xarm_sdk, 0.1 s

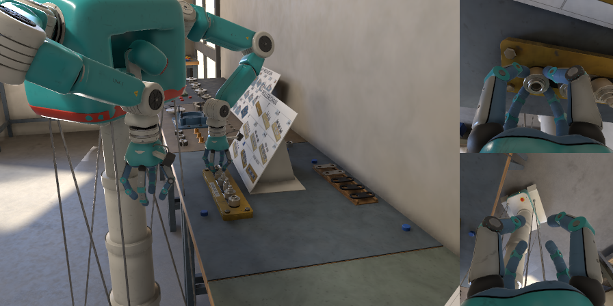R 293 -239 201, -1 0 -100, -90 -43 1, 44, tips 0 -29 123, 29 0 123, 0 29 123, -29 0 123. L 152 310 40, -1 0 -100, 99 10 -1, 29, tips 0 21 122, 21 0 122, 0 -21 122, -21 0 122. Base. Camera 841 -893 597, -44 83 -34, 88 47 -1
right.set_servo_cartesian([293.0, -238.7, 201.5, 179.5, -0.1, -64.7])
right.set_gripper_position(300)
right.move_thumb(0.0, -28.8, 122.9)
right.move_index(29.0, 0.0, 122.7)
right.move_middle(0.0, 29.0, 122.9)
right.move_ring(-28.9, 0.0, 122.7)
left.set_servo_cartesian([151.5, 310.5, 40.3, -179.5, 0.1, 95.9])
left.set_gripper_position(196)
left.move_thumb(0.0, 21.4, 122.1)
left.move_index(21.2, 0.0, 122.0)
left.move_middle(0.0, -21.1, 122.0)
left.move_ring(-21.3, 0.0, 122.0)
base.move(0.0, 0.0, 0.0)

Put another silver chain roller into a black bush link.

right.set_servo_cartesian([292.9, -238.7, 201.4, 179.4, 0.0, -64.7])
right.move_thumb(0.0, -28.9, 122.9)
right.move_index(28.4, 0.0, 122.6)
right.move_middle(0.0, 28.6, 122.9)
right.move_ring(-29.0, 0.0, 122.6)
left.set_servo_cartesian([151.7, 310.5, 40.5, -179.5, 0.1, 95.9])
left.set_gripper_position(109)
left.move_thumb(0.0, 22.4, 122.1)
left.move_index(22.2, 0.0, 122.0)
left.move_middle(0.0, -22.1, 122.0)
left.move_ring(-22.3, 0.0, 122.0)
